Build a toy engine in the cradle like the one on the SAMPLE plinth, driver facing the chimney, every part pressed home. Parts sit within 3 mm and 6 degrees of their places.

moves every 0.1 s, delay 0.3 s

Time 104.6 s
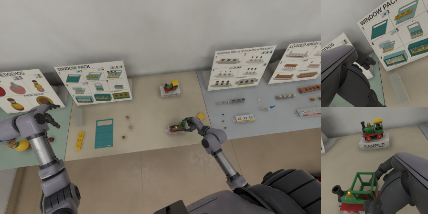C568 R540701296430571493505514599020t515521624i522568626m505545563r488543556l472540551e594642198 L363659300500600500536500407096t515512623i526395624m505394625r484394622l460398603e413636212

R500512500
R500511500
R500508500
R500504500
R500504499
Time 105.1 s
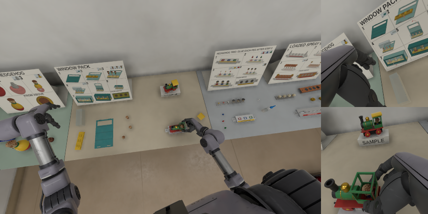C569 R539707296430571493505514599020t515521624i522568626m505545563r488543556l472540551e593643200 L363659300500600500536500407096t515512623i526395624m505394625r484394622l460398603e413636212

R500504499
R500505498
R500507497499500499500
R500507496
R500508496498500499500
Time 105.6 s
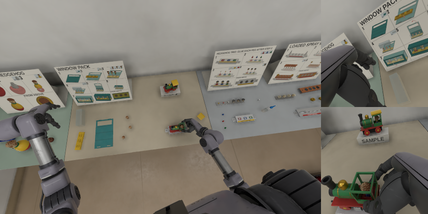C568 R540709296430571494505513599020t515521624i522568625m505545563r488543556l472540551e592644200 L363659300500600500536500407096t515512623i526395624m505394625r484394622l460398603e413636212

R500508496
Rt502536487
R500508496499500499500
R500507496
R500503498500500499500
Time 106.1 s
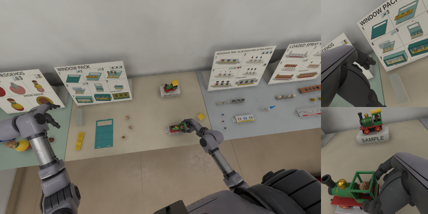C568 R540709296430571493504514599020t517521624i522568625m505545563r488543556l472540551e592644200 L363659300500600500536500407096t515512623i526395624m505394625r484394622l460398603e413636212

R499500499
R500500499500500500500
hold
R500501500
Rt508535488
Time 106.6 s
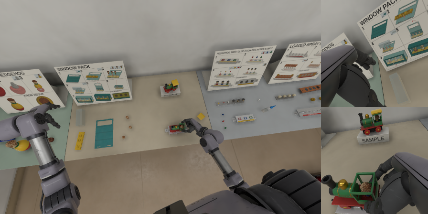C568 R540708296430571493504514599020t512521624i522568625m505545563r488543556l472540551e592644200 L363659300500600500536500407096t515512623i526395624m505394625r484394622l460398603e413636212

hold
R500503499
R500505498
R500506497
R500508496499500499500
R500509495
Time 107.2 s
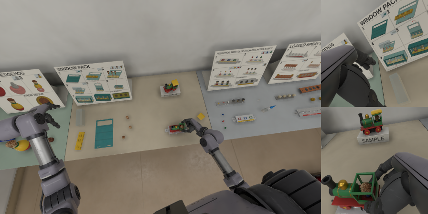C568 R540709296430571493504514599020t513521624i522568625m505545563r488543556l472540551e592644200 L363659300500600500536500407096t515512623i526395624m505394625r484394622l460398603e413636212

R500510495498500499500
Rt504536488
hold
hold
R499509495
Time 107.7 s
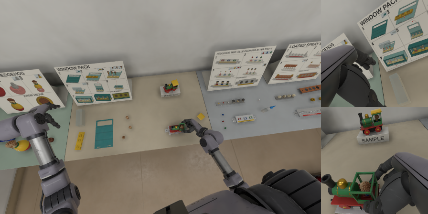C568 R540709296430571493504514599020t514521624i522568625m505545563r488543556l472540551e592644200 L363659300500600500536500407096t515512623i526395624m505394625r484394622l460398603e413636212

R499509494
hold
R500509493
hold
R501510494
hold
R501509495
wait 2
R500508495
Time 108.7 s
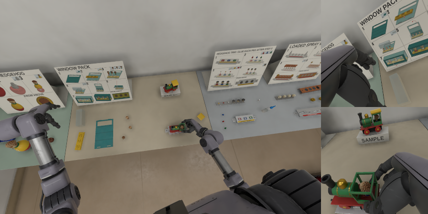C568 R540709296430571493504514599020t514521624i522568625m505545563r488543556l472540551e592644200 L363659300500600500536500407096t515512623i526395624m505394625r484394622l460398603e413636212

R500504497499500499500
R500499499500500499500
R500499500
hold
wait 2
Rt506527492i498474490
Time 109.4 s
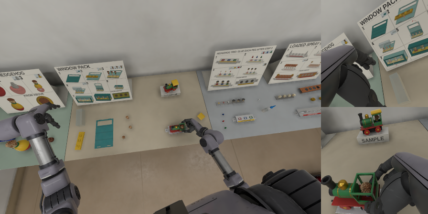C568 R540709296430571493505514599020t512521624i522568625m505545563r488543556l472540551e592644200 L363659299500600500536500407096t515512623i526395624m505394625r484394622l460398603e413636212

Rt502510499i499491498
Rt500499500i500501500
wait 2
Rt500500499i500500499
Rt500498500i500502500
Rt501494500i501507500m500499503r500499503l500499502
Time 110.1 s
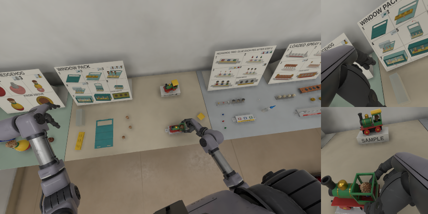C568 R540709296430572493505514599023t512519624i523570626m505545563r488543556l472540551e592644200 L363659300500600500536500407096t515512623i526395624m505394625r484394622l460398603e413636212

Rt502492500i501511500m500499507r500497506l500498505
Rt503495500i501508500m500498507r500497506l501498506
Ri500503500m500500506r500498506l500499505
Rt501501500m500500504r500500505l500500503
R500499500m500501503l500500502
R500494500
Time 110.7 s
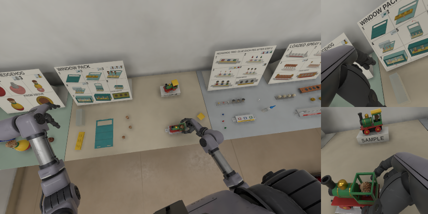C569 R540709296430572493505514599035t514512624i524581625m505543570r489540562l473538557e592644200 L363659300500600500536500407096t515512623i526395624m505394625r484394622l460398603e413636212

R500488500m500500501
R500482500m500500501
R500479499
R500477499
R499479500
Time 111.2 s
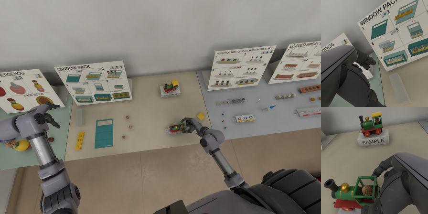C569 R540705296431572493505514599034t515513624i524580625m505543574r489540566l473538559e593643200 L363659300500600500536500407096t515512623i526395624m505394625r484394622l460398603e413636212

R500486501
R500495500
hold
hold
hold
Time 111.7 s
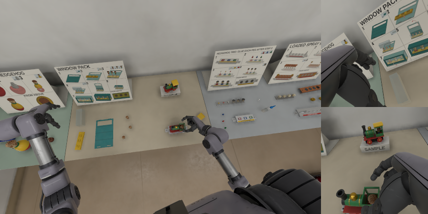C568 R540695296431572493505514599034t515513624i524580625m505543574r489540566l473538559e596641198 L363659300500600500536500407096t515512623i526395624m505394625r484394622l460398603e413636212

Rt500497501i500504501m500500504
Rt500490502i501512502m500505523
Rt500482501i502516501m500528544
Rt500480498i502519498m500552543
Rt500486497i501513497m500554525
Rm500533506
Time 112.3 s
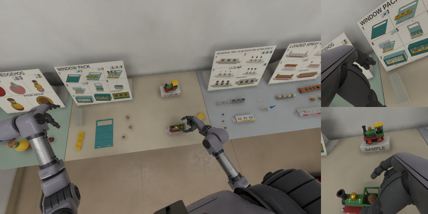C569 R540695296430572493505514599046t515506626i524589627m505545590r489541566l473538559e596641198 L363659300500600500536500407096t515512623i526395624m505394625r484394622l460398603e413636212

Rm500523499
Rm500509500
Rm500503500
hold
Rm500498500
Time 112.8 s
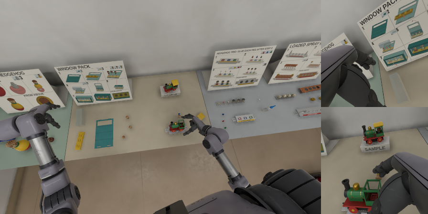C569 R540695295431572493505514599096t515488623i526602626m505607625r489540566l473538559e596641198 L363659299500600500536500407096t515512623i526395624m505394625r484394622l460398603e413636212

hold
R505500504501497497500t500509502i500499500m500496501
R513500509502491492500t500512502i500495500m500492501
R521499515502486487500t500514501i499493499m500490500
R527499519504483483500t500512500i500495499m500489500
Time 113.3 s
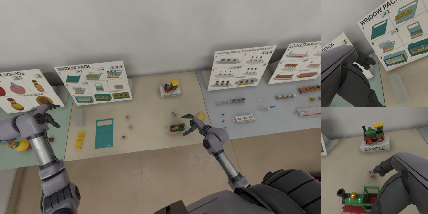C569 R540695296431572493504514599096t515489623i526602626m505607625r489540566l473538559e596641198 L363659300500600500536500407096t515512623i526395624m505394625r484394622l460398603e413636212

R528501519506482482500t500509500i500497498m500489500
R528502519507481482500t500504500i500496499m500489500
R529504519508480482500t500503500m500496500
R529505519509481483500i500496500m500496500
R529507517510482484500t500499500i500499500m500499500
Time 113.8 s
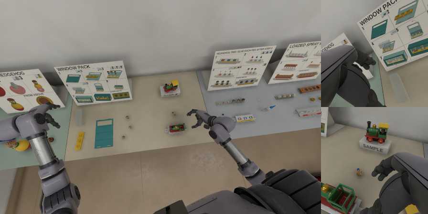C568 R553696304457589483479508597069t515507625i525592626m505591626r489540566l473538559e609639212 L363659299500600500536500407096t515512623i526395624m505394625r484394622l460398603e413636212

R529510517512481485500t501507500i500496500m500495499r500500499
R526515516512482487500t500501500i500499500m500499500r500499500
R523522513511485489500t500502500i500499500m500498500
R515520508508490492500t500497500i500498500m500501500r500500501
R507513503i500498500
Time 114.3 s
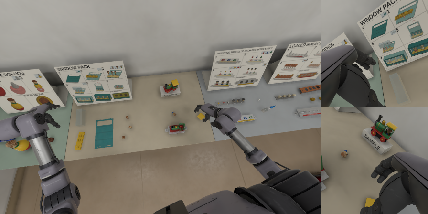C568 R571701314491599492447502585059t515511625i524586625m505584625r489540565l473538559e618635224 L363659300500600500536500407096t515512623i526395624m505394625r484394622l460398603e413636212

R502506501
hold
hold
hold
R499508500t500503500i500497500m500497500
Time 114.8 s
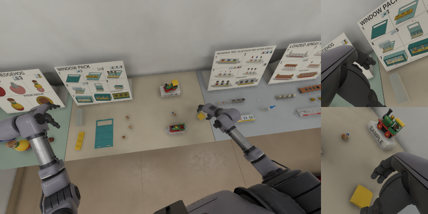C569 R577708318500600500437500578060t515509625i524585625m505585625r489540566l473538559e616636226 L363659300500600500536500407096t515512623i526395624m505394625r484394622l460398603e413636212

R498516499500499501500t500504500i500495500m500495500
R498518499t500504500m500495500
R500515500t500504500i500495500m500495500
R500512500t500504500i500495500m500495500
R500509500t500504500i500495500m500495500
R500506500t500504500i500495500m500495500
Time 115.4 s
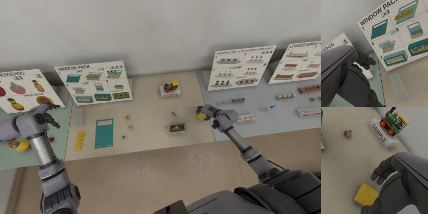C569 R576713317500600500436500577053t515513625i524580625m505580625r489540566l473538559e613639226 L363659300500600500536500407096t515512623i526395624m505394625r484394622l460398603e413636212

Rt500504500i500495500m500495500
Rt500504500i500495500m500495500
Rt500501500i500499500m500499500
Rt501516497i499493499m500494498r500500498l500500499
Rt502532490i499486496m500487495r500500497l500500497
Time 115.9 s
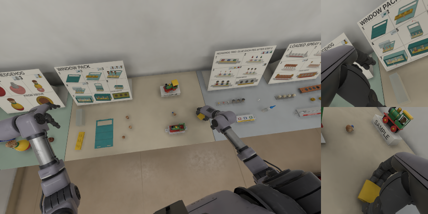C569 R576718318500600500436499577040t515518625i523573626m505573625r489540566l473538559e610641226 L363659300500600500536500407096t515512623i526395624m505394625r484394622l460398603e413636212

Rt504542483i498479493m500481492r500500497
Rt504540484r500500497l500500498
R500499500t505541484i498477493m500478491r500500497l500500498
R500493500r500500497l500500498
R500485499r500500497l500500498
R496471497500497500500
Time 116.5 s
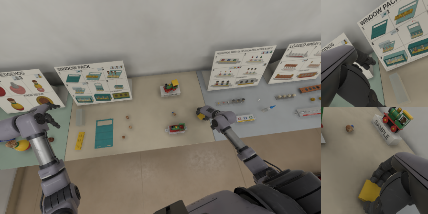C569 R576718317500600500436500577035t514521624i523572625m505572625r489540563l473538556e610641226 L363659300500600500536500407096t515512623i526395624m505394625r484394622l460398603e413636212

R490460494500492500500r500501497l500501498
R481459489500486500500
R472463484500480500500
R466472480499476500500r500501499l500501498
R464479480499474500500
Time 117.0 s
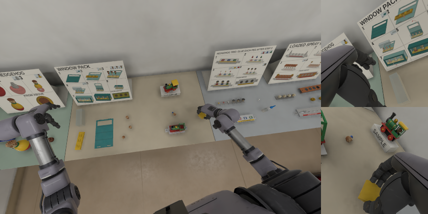C569 R574706316500600501432499574035t514521624i523571625m505571625r488541558l473538554e617636225 L363659300500600500536500407096t515512623i526395624m505394625r484394622l460398603e413636212

R463485479499473501500
R463490478499473501500
R463495479499473501500
R463498480499474501500
R465502481499475501500
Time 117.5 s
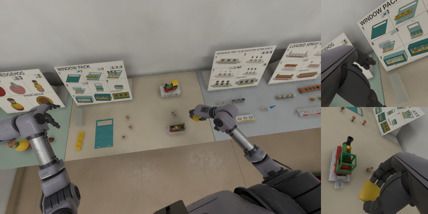C568 R557691306501600501408500538035t514521624i523571625m505571625r488542556l472539551e615637226 L363659300500600500536500407096t515512623i526395624m505394625r484394622l460398603e413636212

R470506484500479500500
R481507490500487500500
R492505496499495500500
Rt507542483r500501499l500501500
hold
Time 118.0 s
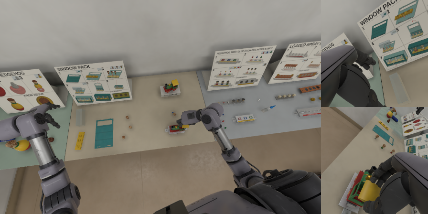C568 R539691295500600501400500494035t514521624i523571625m505571625r488542556l472540551e590649225 L363659300500600500536500407096t515512623i526395624m505394625r484394622l460398603e413636212

hold
R507495510
R515491522500499501500
R522494533
R526503537
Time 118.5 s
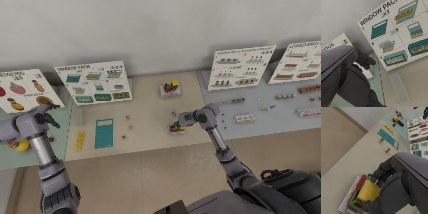C569 R537693294500600500401500489035t516521624i523571625m505571625r488543555l472540551e586651225 L363659300500600500536500407096t515512623i526395624m505394625r484394622l460398603e413636212

R526513537500499500500
R524520535
R520528530
R517536525
R510537516t504542483m500480492
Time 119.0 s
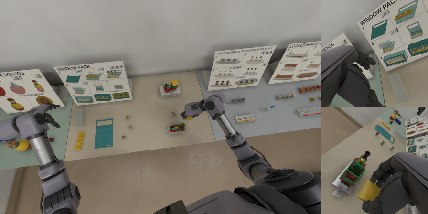C568 R548693311499600499401499487035t516521624i523571625m505571625r488543555l472540551e600645242 L363659300500600500536500407096t515512623i526395624m505394625r484394622l460398603e413636212

R505535508
R502523503
R501511500
hold
hold
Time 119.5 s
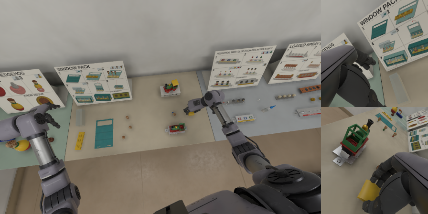C568 R556711322499600499401499487035t516521624i523571625m505571625r488543555l472540551e594645252 L363659300500600500536500407096t515512623i526395624m505394625r484394622l460398603e413636212

hold
R500505500500499500500
R501509500
R500509500
R500506500
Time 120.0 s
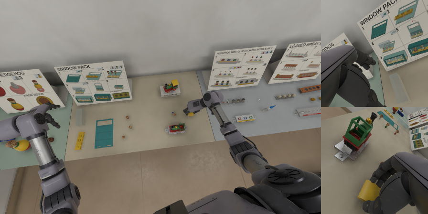C569 R556713322499600500401499487035t516521624i523571625m505571625r488543555l472540551e593646252 L363659300500600500536500407096t515512623i526395624m505394625r484394622l460398603e413636212

R500504500
R500503501
hold
hold
hold
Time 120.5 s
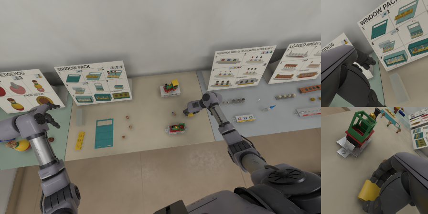C569 R556717322499600500401499486035t516521624i523571625m505571625r488543555l472540551e591646253 L363659300500600500536500407096t515512623i526395624m505394625r484394622l460398603e413636212

Rt503532490i499483496m500484495
Rt501511498i500494499m500494499
Rt500499500i500501500m500501500
hold
Ri500501500
Rt500500499i500501500m500501500
Rt500498500i500503500m500503500
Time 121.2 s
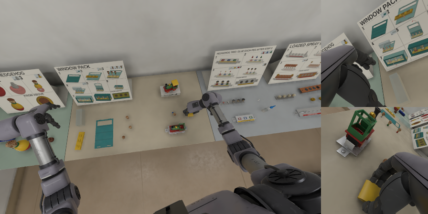C568 R556718323499600500401499486038t515519624i523572625m505572626r488543555l472540551e590646253 L363659300500600500536500407096t515512623i526395624m505394625r484394622l460398603e413636212

Rt500494500i501507500m500507500r500499503l500499502
Rt500492500i501509500m500509500r500497506l501498505
Rt500495500i501506500r500497507l501497506
Ri500502500m500502500r500499506l500498505
Rr500500504l500500504
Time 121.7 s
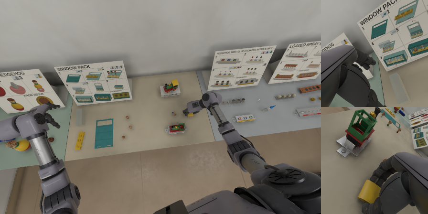C569 R556718323499600500401499486046t515516624i523576626m505576625r488543556l472540551e590646253 L363659300500600500536500407096t515512623i526395624m505394625r484394622l460398603e413636212

R500499500t500501500r500500503l500500502
R500494500
R500488499l500500501
R501487500
R500487500
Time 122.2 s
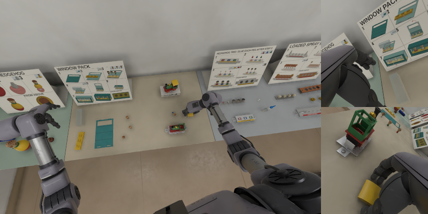C569 R556718323499600500401499486056t515511624i524582626m505582625r489540565l473538559e590646253 L363659300500600500536500407096t515512623i526395624m505394625r484394622l460398603e413636212

R500479500
R500470500
R501467500
R500468500
R499481499
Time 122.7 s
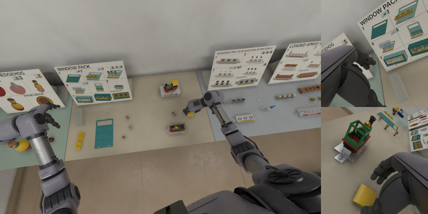C568 R556709322499600500401499486055t515511624i524582626m505582625r489540566l473538560e594645252 L363659300500600500536500407096t515512623i526395624m505394625r484394622l460398603e413636212

R500493500
hold
hold
hold
Rt499498501i500503501m500496498
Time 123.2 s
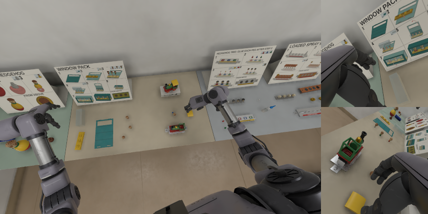C568 R556697322499600500401499486055t515511624i524582626m505582625r489540566l473538560e601642252 L363659300500600500536500407096t515512623i526395624m505394625r484394622l460398603e413636212

Rt500491501i501511501m500482489
Rt500483500i502517500m500468472
Rt501480498i502518498m500469458
Rt500485498m500484465
Rm500494479
Rm500499492
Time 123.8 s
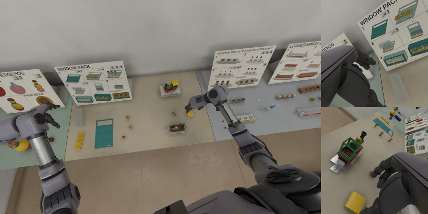C569 R556697322499600500401499486060t515502625i525593627m505561612r489540566l473538560e601642252 L363659300500600500536500407096t515512623i526395624m505394625r484394622l460398603e413636212

hold
B499500500
B494498499
B486493496
B476488492
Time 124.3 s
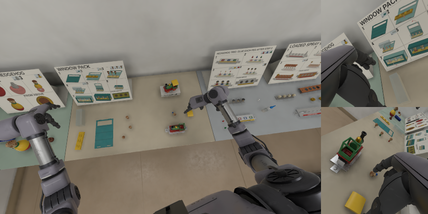C569 R556697322499600500401499486071t515488623i526604625m505544575r489540566l473538560e601642252 L363659300500600500536500407096t515512623i526395624m505394625r484394622l460398603e413636212

B465484489
B456481487
B450478485
B446476483
B441474481
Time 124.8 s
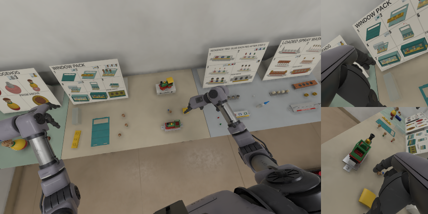C569 R556696320499600500401499486072t515488623i526604625m505544575r489540566l473538560e601641249 L363657296500600500537500407096t515512623i526395624m505394625r484394622l460398603e414634209

B439473481
B439474481
B441475482
B445476483
B452478485
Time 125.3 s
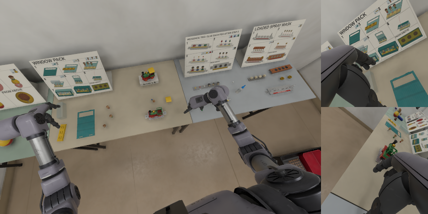C568 R555696315499600500401499487072t515488623i526604625m505544575r489540566l473538560e599641244 L362658294500600500536500407096t515512623i526395624m505394625r484394622l460398603e411635207

B460482488
B468486490
B478490493
B487494496
hold
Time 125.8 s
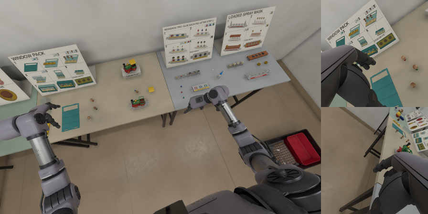C569 R556692320499600500401499485072t515488623i526604625m505544575r489540566l473538560e601637250 L363654295500600500537500407096t515512623i526395624m505394625r484394622l460398603e414631208

hold
hold
hold
hold
hold
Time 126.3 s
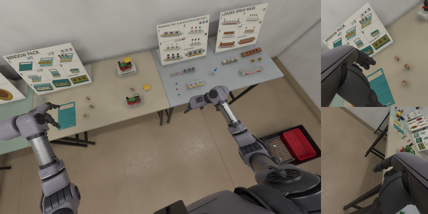C568 R554693321499600500401499488072t515488623i526604625m505544575r489540566l473538560e597638250 L360655301500600500535500406096t515512623i526395624m505394625r484394622l460398603e409632213

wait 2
Lt502487502
Lt503479503i499512503
Lt504465502i498518504
Lt504468499i498518503
Li498518501
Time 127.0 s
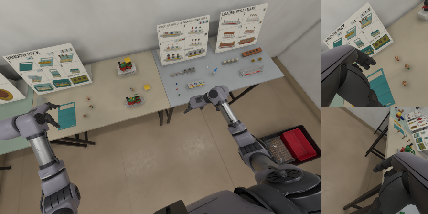C568 R554693321499600500401499488072t515488623i526604625m505544575r489540566l473538560e597638249 L361655301500600500535500406096t515509624i526395624m505394625r484394622l460398603e409632213

Li498518500
Li498518499
Li499514498
Li499509498
Li500506498
